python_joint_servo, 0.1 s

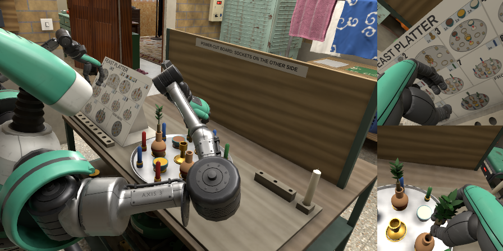R joints 120 46 -76 116 -108 93 -81, 530 -90 221, 15 32 -94, 91 -42 0, 5, tips 15 36 125, 24 55 125, 6 57 126, -10 41 61, -21 40 55. L joints 116 97 -69 111 87 -87 20, 449 459 210, -1 1 -100, -99 -12 1, 25, tips 15 -27 124, 23 -67 126, 7 -67 125, -10 -40 66, -22 -39 60. Torso joints 155. Base. Camera -29 -672 620, 61 65 -45, 75 -65 7
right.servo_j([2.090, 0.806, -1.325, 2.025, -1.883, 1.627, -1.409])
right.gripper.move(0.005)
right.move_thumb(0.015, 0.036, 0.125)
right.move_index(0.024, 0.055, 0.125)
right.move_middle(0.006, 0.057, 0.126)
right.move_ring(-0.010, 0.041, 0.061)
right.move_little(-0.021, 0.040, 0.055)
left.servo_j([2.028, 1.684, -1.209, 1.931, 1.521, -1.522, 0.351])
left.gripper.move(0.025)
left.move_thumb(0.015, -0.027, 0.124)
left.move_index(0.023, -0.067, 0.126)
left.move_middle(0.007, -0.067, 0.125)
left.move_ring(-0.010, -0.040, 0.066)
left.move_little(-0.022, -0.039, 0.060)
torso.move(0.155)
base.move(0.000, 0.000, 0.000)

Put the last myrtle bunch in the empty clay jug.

right.servo_j([2.081, 0.813, -1.329, 2.037, -1.893, 1.618, -1.401])
right.gripper.move(0.000)
right.move_thumb(0.015, 0.041, 0.123)
right.move_index(0.024, 0.053, 0.125)
right.move_middle(0.006, 0.054, 0.124)
right.move_ring(-0.010, 0.040, 0.061)
left.gripper.move(0.026)
left.move_index(0.024, -0.067, 0.126)
left.move_middle(0.007, -0.067, 0.126)
left.move_little(-0.021, -0.039, 0.059)
